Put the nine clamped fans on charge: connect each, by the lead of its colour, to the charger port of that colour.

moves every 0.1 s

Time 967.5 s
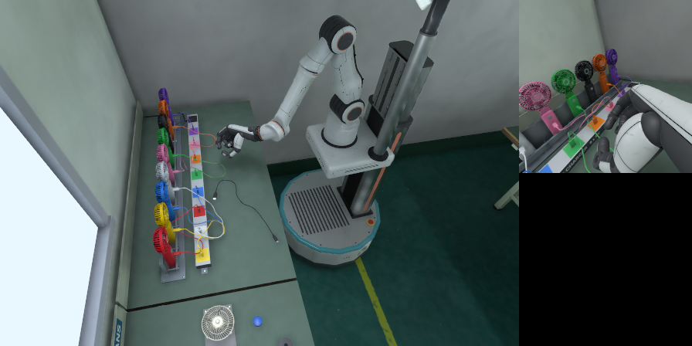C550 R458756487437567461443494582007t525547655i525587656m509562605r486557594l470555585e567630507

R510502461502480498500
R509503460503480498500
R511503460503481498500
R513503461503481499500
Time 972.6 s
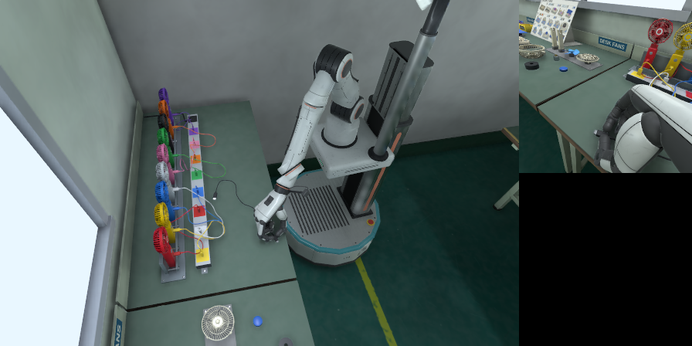C550 R516786398518590460413496451000t524551654i526580657m509562605r486557594l470555585e562640481

Rt500503499i500497499m500500495r500500496
Rm500500495r500500496l501501496
Rm500500495r500500496l500501497
Rm500500496r500501496l500501497
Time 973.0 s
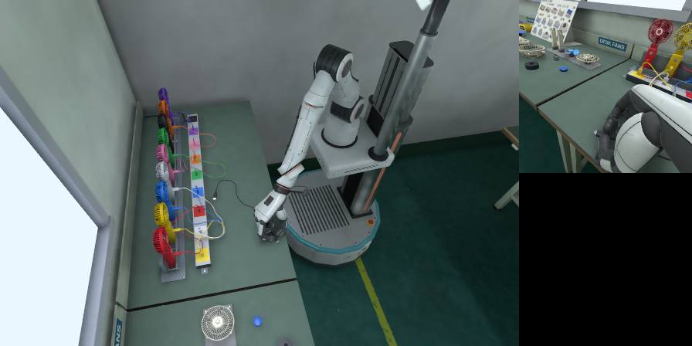C550 R516786398518590460413495451000t524551655i526579657m509562598r486557588l470557579e562640481

hold
R501498501m500500498r499502498l500501498
R501496501r499501498
R500495501
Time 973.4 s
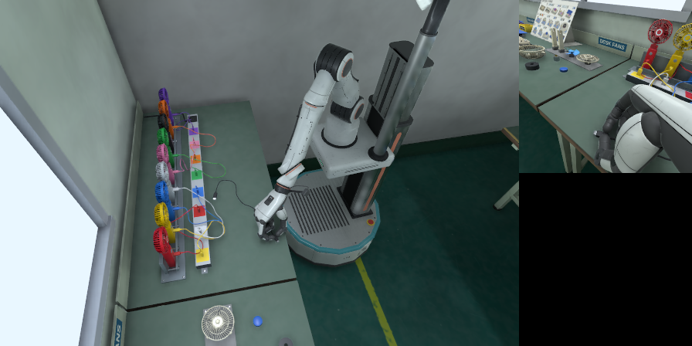C550 R516785398518590460413496451000t524551654i526580657m509562595r486559585l469558577e562640481

R500494500l501500500
R500489500m500500501r500500501
R500486501l501499501
R500490501
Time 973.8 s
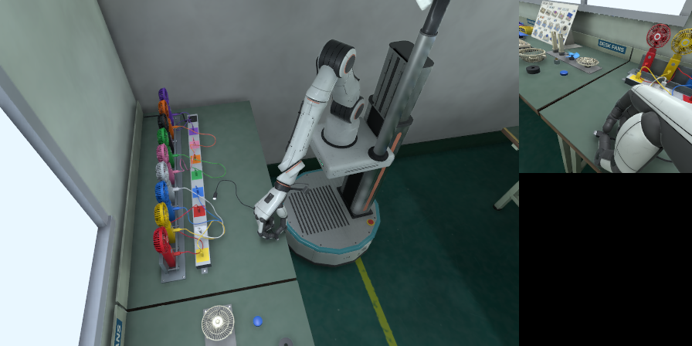C550 R516781398518590460413495452000t524551654i526580657m509562596r486558586l470557577e564638483

R500496501
hold
hold
R499494511500499501500
R497489522501497502500
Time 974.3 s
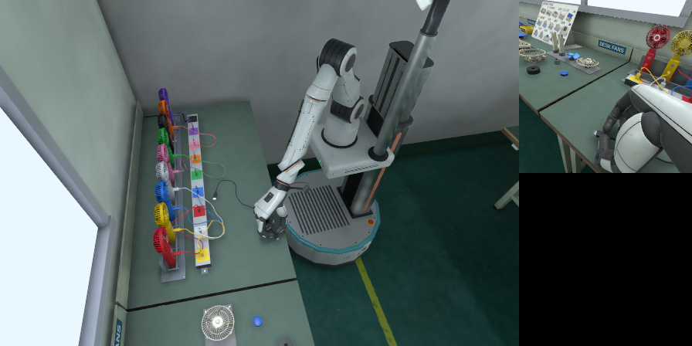C550 R516780398518590460413495451000t524551654i526580657m509562596r486558586l470557578e565637485

R494486531502494504500
R492486536504490507500
R491486537505487509500
R491487535505485510500
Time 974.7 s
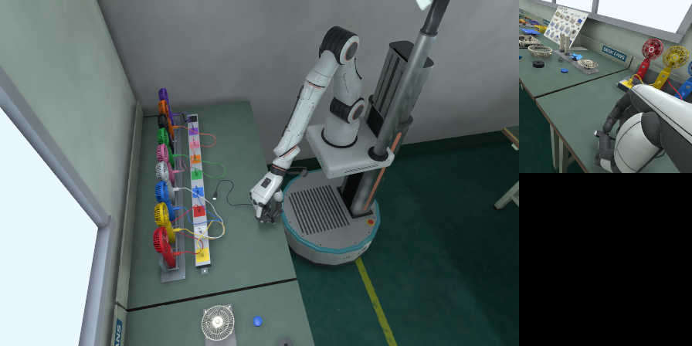C550 R512774414513593466421489439000t524551654i526580657m509562596r486558586l470557578e568632496

R490490533505484510500
R488491533505485509500t501503499i501497499r500501499
R487492534506485509500m500500499l500501499
R486492533506485510500
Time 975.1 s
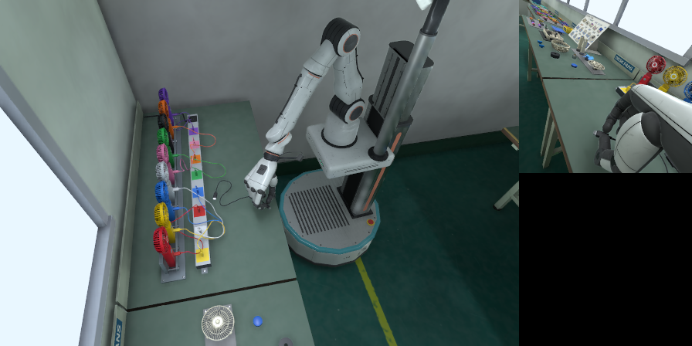C550 R506770429505597476440483422000t524552655i526579657m509562596r486559585l469557577e570630504

R484493532505485510500r500500499
R482494532505485510500m500501499
R481496531506485509500
R480496530506485509500
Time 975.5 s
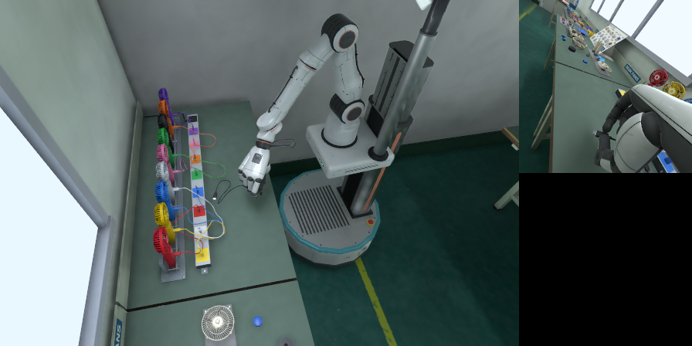C550 R499768442496598482459481411000t525552655i526579657m509563595r486559585l469558577e569629509

R478496529505485510500
R476497527505486510500
R475497525506486510500
R474497524506485510500
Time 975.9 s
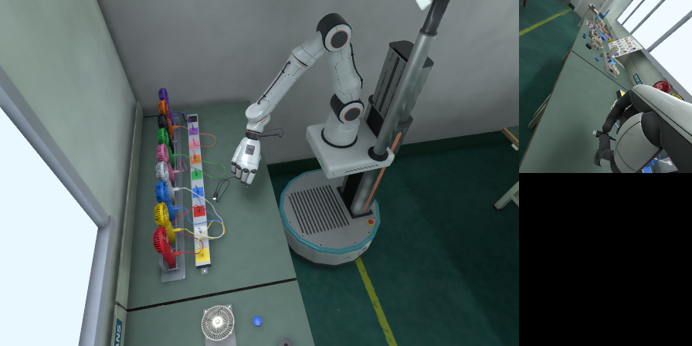C550 R487766455482598487487485402000t525552655i526579657m509563594r486559585l469558577e564630512

R472498522505485510500
R470498521505486510500
R468500520505487509500
R466501518505488508500
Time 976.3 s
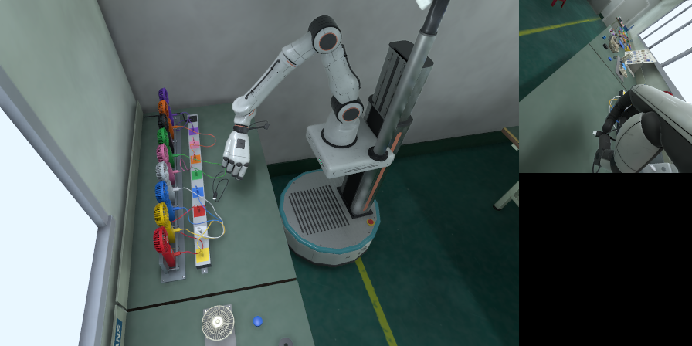C550 R475765463471595488508490401000t525552655i526579657m509563594r486559585l469558577e556634514

R463503516504492506500
R459505514502496503500
R459510509
R460513505
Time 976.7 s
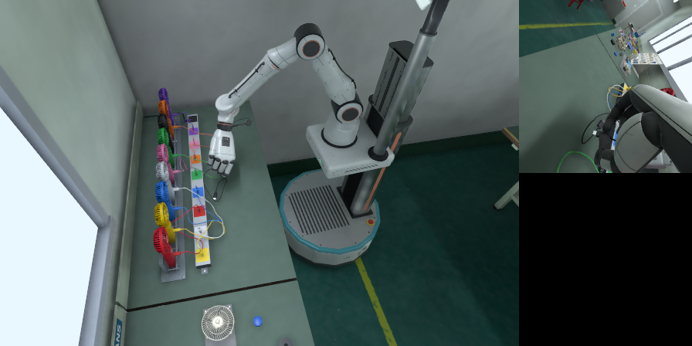C550 R455768470467594489520495402000t525552655i526579657m509563594r486559585l469558577e543641515

R466515500
R473514497
R481513495
R487510495
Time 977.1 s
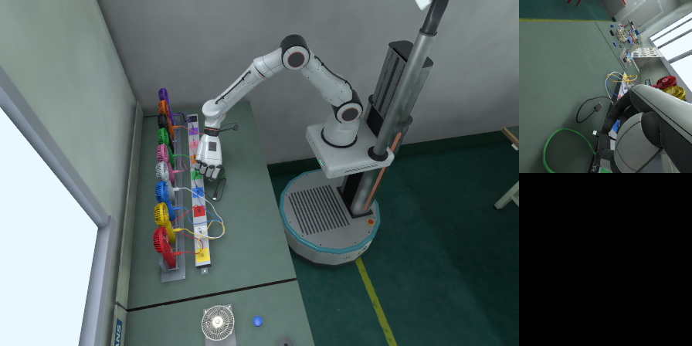C550 R442775469467594489520495402000t525552655i526579657m509563594r486559585l469558577e532650514

R494504497
R499500499t501503499
Ri500498499m500500501
R501499500500500501500l501499501
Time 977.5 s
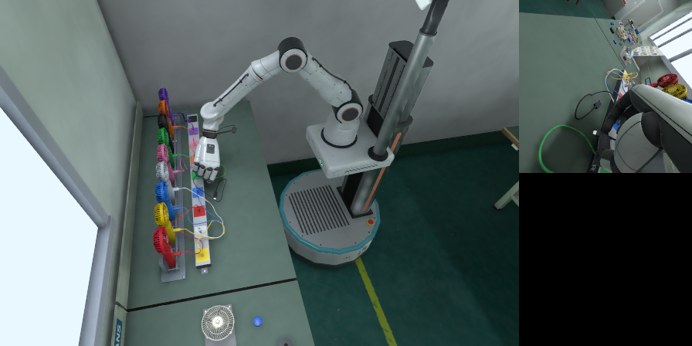C550 R440777468466594489519495402000t525552655i526579657m509563594r486559585l469558577e531652514

Rm500499502r500500501
R500500500
R498503499500500501500
R496507498
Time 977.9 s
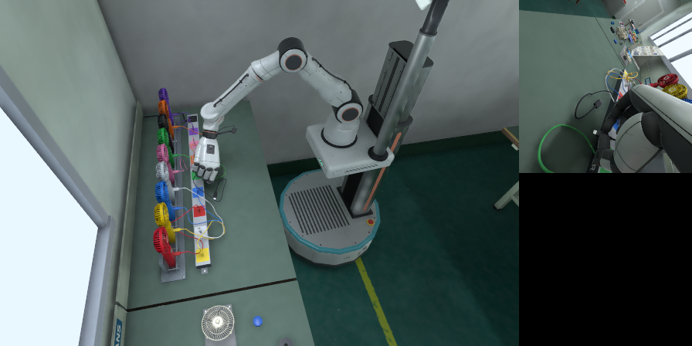C550 R439777468465593489520496402000t525552655i526579657m509562596r486559586l470557577e531652514

R497508498
R499507500
R499505500
R499503500
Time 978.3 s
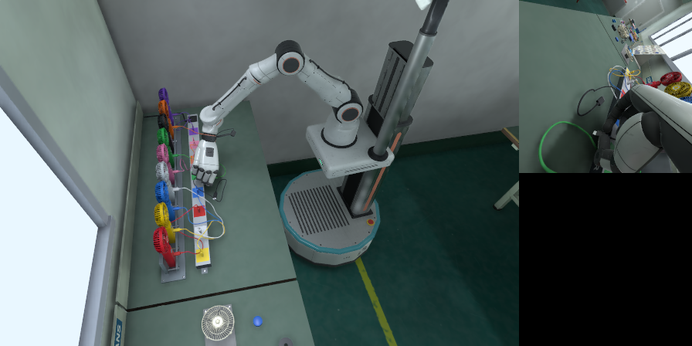C550 R438781467465593489520496402000t525552655i526579657m509562596r486559586l470557578e528655513

R499502500
R499503501
hold
hold
R499503500t499502499i500497499
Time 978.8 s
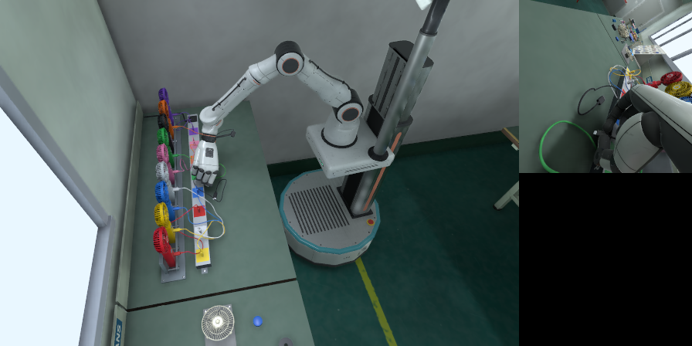C550 R438781467465593489520496402000t525552655i526580657m509562596r486559586l470557577e528655513

Rt499501499i500499499m500500502r500500502l501500502
R498505500t499500500i499502500m500501505r500498504l501499505
R497506500t499502499i500499499m499500509r500499508l500499507
Rt500507497i501493497m500500504r500499503l500500502
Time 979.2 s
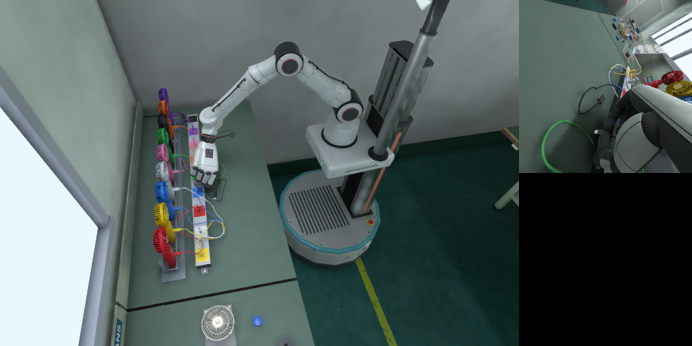C550 R437782467465593489520496402000t525551654i526581656m509562600r486557589l470556581e527656513

Rt501513495i503487494m500500497r500501497l500501497
R499503500t501515494i503485493m500500495r500500496l501501496
Rm500500495r500500496l501501496
Rm500500496r500501496l501501497
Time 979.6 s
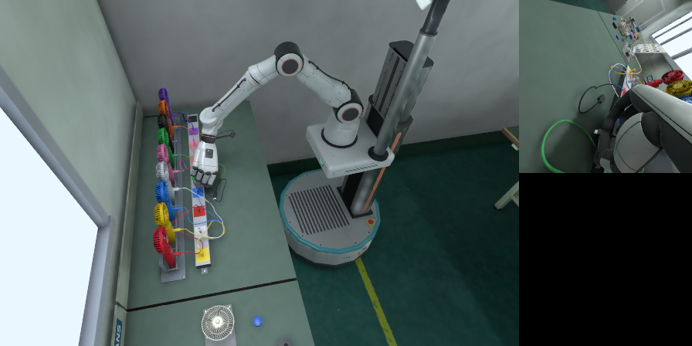C550 R437782467465593490519496402000t525552654i527580656m509562598r486557588l470557579e527656513

Rm500500496r500501496l501501497
Rm500500496r499501496l500501497
Rm500500496r499501496l500501497
R499503500m500500497
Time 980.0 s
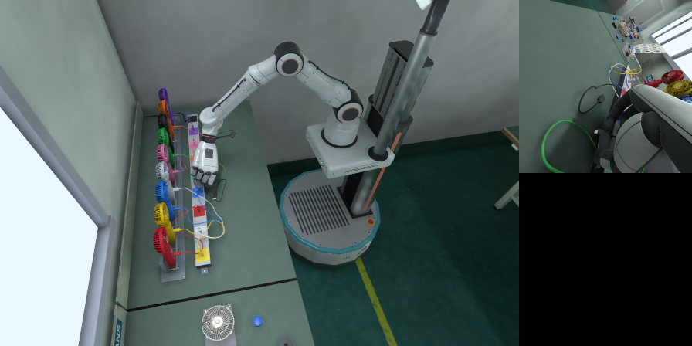C550 R437782467465593490519496402000t525552654i527580656m509562594r486558583l470558576e527656513

Rt500510496i501490495m500500501r500500501l501499501
Rt500503499i500498499m500500509r500499503l501498505
Rt499497501i499504501m500501511r500499508l500499506
Ri499504501m500500509r500499506l500499504
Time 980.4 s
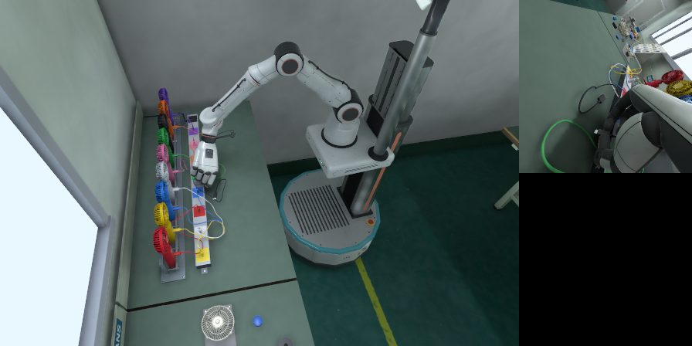C550 R437782467465593490519496402000t525552654i526582656m509562600r486558586l469557579e527656513

Rt499496501i499504500m500499505l500499502
Rm499500503r500500503l500500502
Ri500500499r500500503l500500502
R498503501t499502501i501497500r500500504l501499504
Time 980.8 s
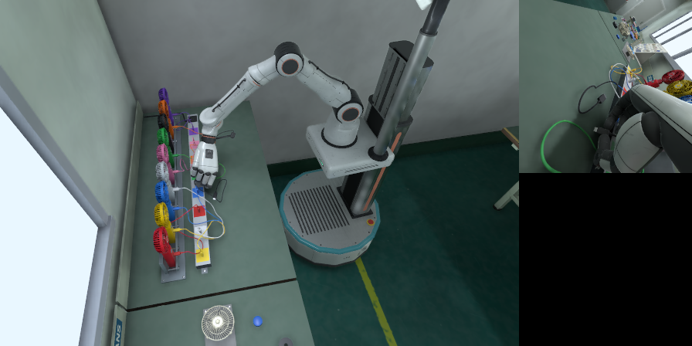C550 R437782467464593490519497402002t525551654i525585656m509562605r486557591l469557582e528656513

Rt499504501i501495500
Ri499500500
Rt499503499i500497498
R499504500t499508496i501491495m500500496r500501496l500501497
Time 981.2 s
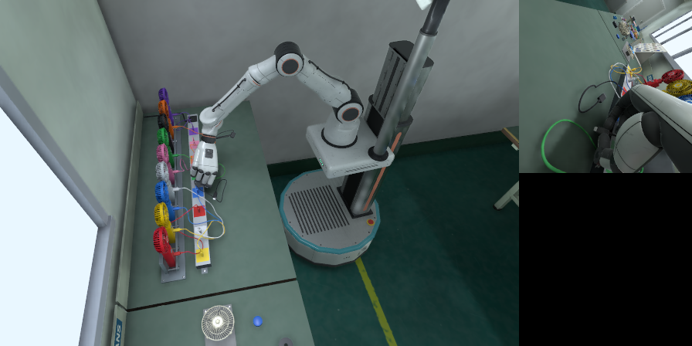C550 R437782468464593490519497402000t526553655i525585657m508562605r486557594l470555585e528656513

Rt501513493i503486493r500500496l501500496
Rt501514494i503485493m500500495r500500496l501501496
Rm500500495r500500496l501501496
Ri502487493r500500496
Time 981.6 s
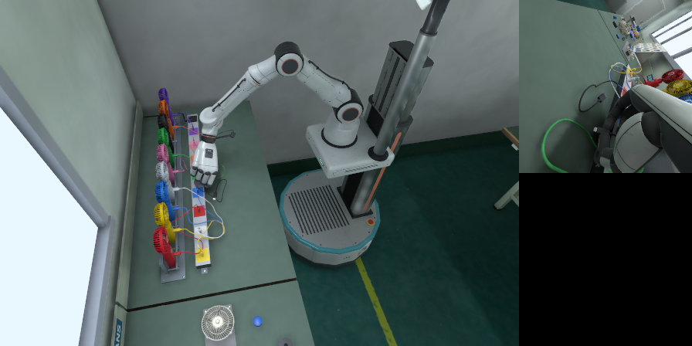C550 R437782468464593490519497402000t526554653i526582656m509562599r486557589l470557580e527656513

Ri502487493m501500496r500501496l501501497
Rm501500496r500501496l500501497
hold
R500502499m500500496r499501496l500501497
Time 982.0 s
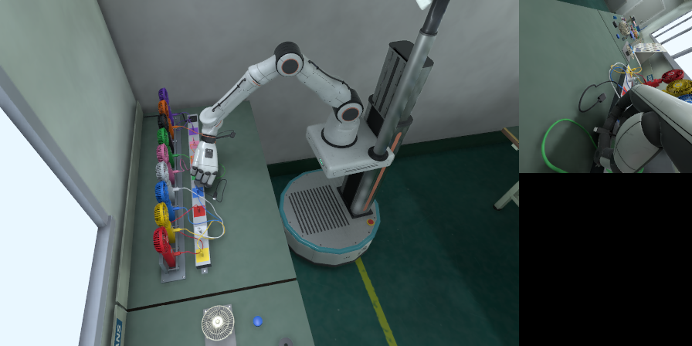C550 R437782468464593490519497402000t526554654i526582656m510562594r486558584l470558576e527656513

R501501499m500501496r499501496l500501497
R502497499
R504492500m500502498r500502498l500501498
R506485501
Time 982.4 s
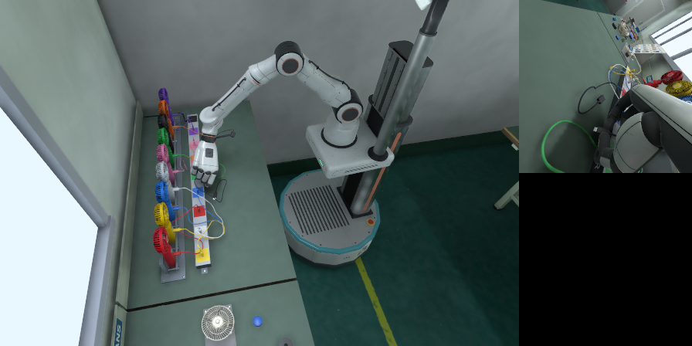C550 R438781467465593490519496402000t526554654i526582656m510563590r486559580l469559573e528655513

R507481502t500512495i502488494m500501499r500502499
R505486501t500507497i501492496m500500499r499502499
Rt500505498i501494497
R501500500
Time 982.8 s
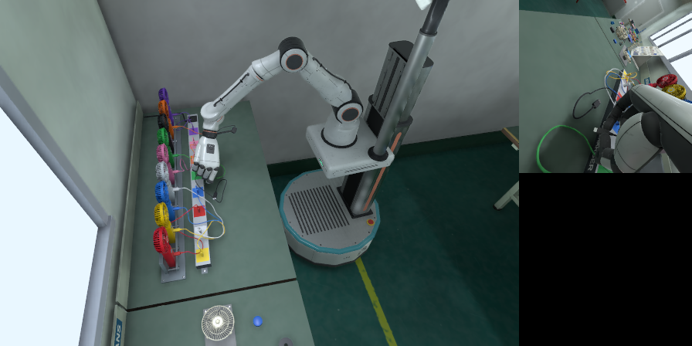C550 R439776468465593489520496402000t525554654i525583657m510564589r485561579l469560572e531652514

hold
hold
R503494501
R506488500
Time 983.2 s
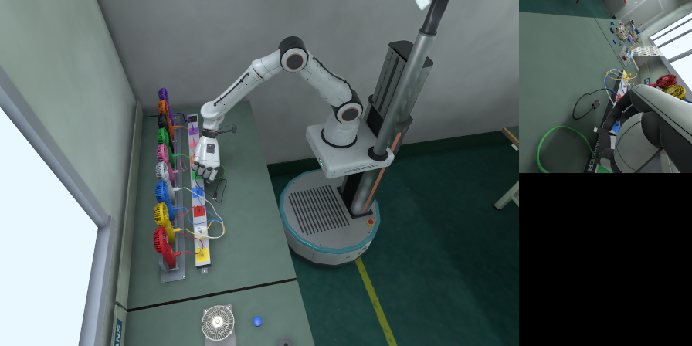C550 R440775468465593489520496402000t525554654i525583657m510564589r485561579l469560572e532651514

R511479496500499501500
R517471491500498502500
R521462488500498504500
R523457487499498505500t500507497i501493496
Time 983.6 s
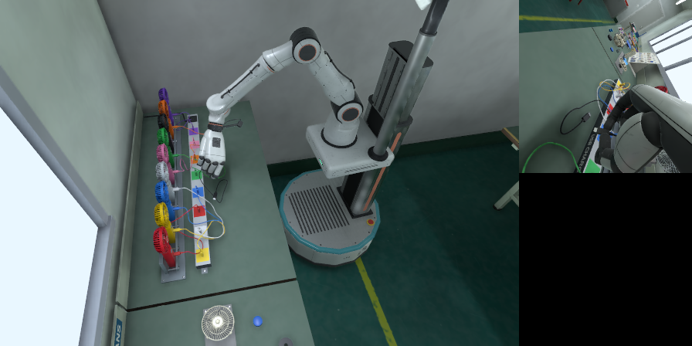C550 R447761464461591488522497403000t525554654i525583657m510564589r485561579l469560572e542642513

R523453488498498505500t501508497i502491496
R521452490497499505500t501509496i502490495
R519451491494501505500t501511495i502489494
R518451492492503505500t501512494i502487493
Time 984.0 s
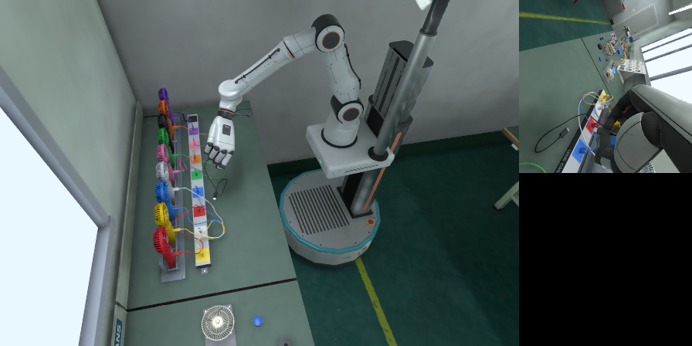C550 R456739459453586482522492403000t525554653i526583657m510564589r485561579l469560572e560632514

R516451494490506505500t502513494i503486493
R514450495487508506500
R512451496486508506500
R510454498485509505500
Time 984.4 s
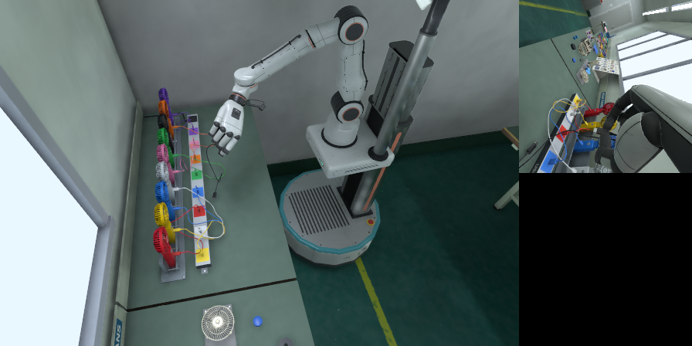C550 R461717456443578474511476404000t525554653i527582657m510564589r485561579l469560572e579626517

R508456499484510505500
R508456500484510505500
R507457500485509505500
R506457501485509506500
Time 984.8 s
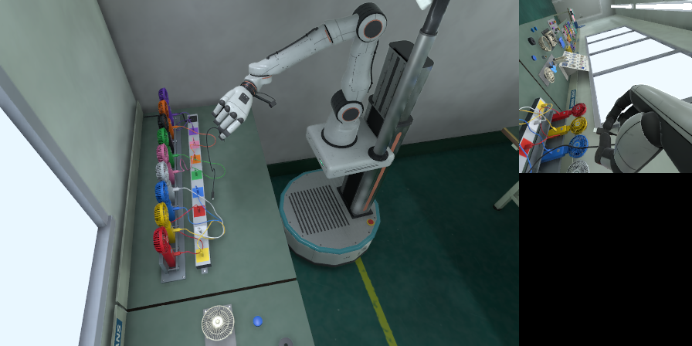C550 R464698455433566466500454411000t525554653i527582657m510564589r485561579l469560572e595625519

R505456502484509506500
R506455502484509507500
R506455503484508507500
R505454505484508507500
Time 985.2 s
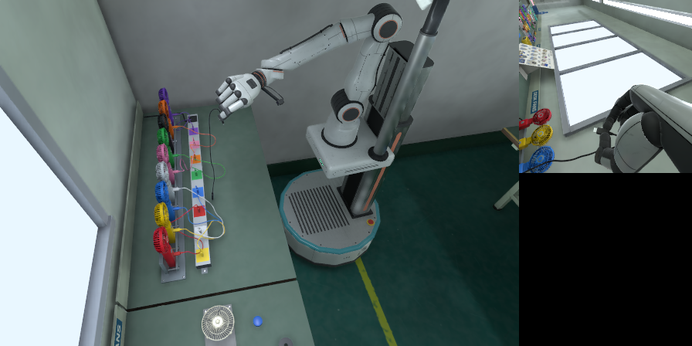C550 R466677456423550461494434425000t525554653i527582657m510564589r485561579l469560572e608626520

R504455507484508506500
R503455508484508506500
R499456510484508506500
R494458513484509505500
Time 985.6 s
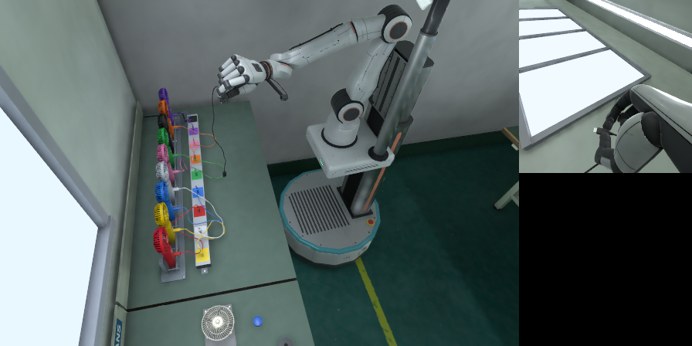C550 R466657460415535461492417444000t525554653i527582657m510564589r485561579l469560572e617628522

R488461518484509504500
R485465523484510503500
R484472530484511502500
R484478535485513502500
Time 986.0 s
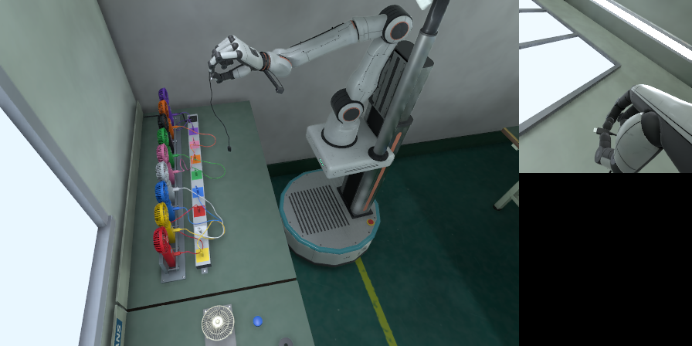C550 R459642472408524468487406467000t525554653i527582657m510564589r485561579l469560572e618628522

R485485540486513501500
R486490542486513500500
R488493545486514499500
R490496545486514498500
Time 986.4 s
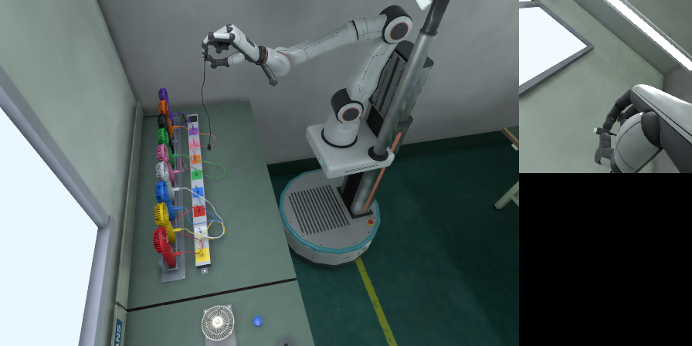C550 R453638491404520481482402491000t525554653i527582657m510564589r485561579l469560572e618628521

R492499546486514499500
R493501546487515499500
R494503547487515498500
R496503547487514498500
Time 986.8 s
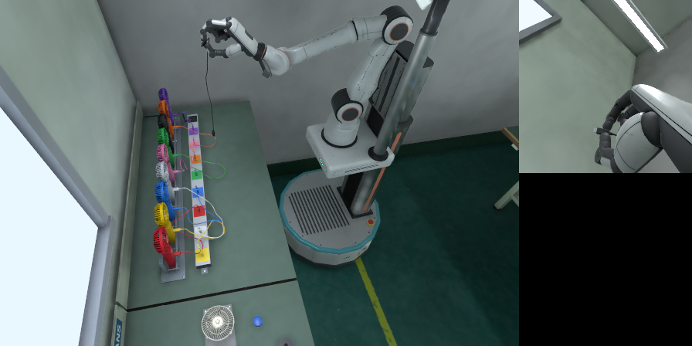C550 R451639511402520496479403515000t525554653i527582657m510564589r485561579l469560572e618628520

R498504546486514498500
R500506545486514498500
R502507545486514498500
R504508543486514498500
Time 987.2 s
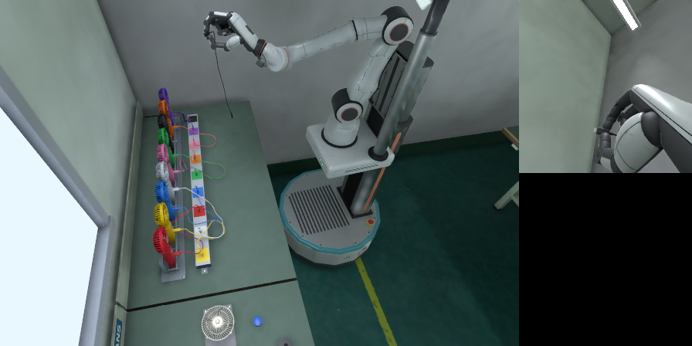C550 R451642531403524510482410539000t525554653i527582657m510564589r485561579l469560572e619628519

R505509541486513498500
R505511540486513498500
R501512539486513498500
R496513538485513498500
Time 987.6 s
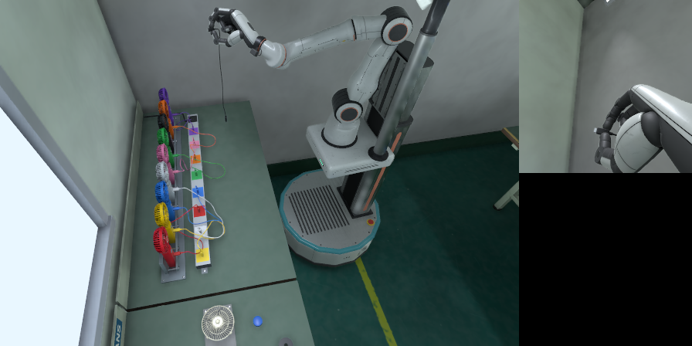C550 R452647549407530521488421561000t525554653i527582657m510564589r485561579l469560572e618628518

R490515537485513497500
R486518535486512496500
R483523531485512496500
R482529525485511496500
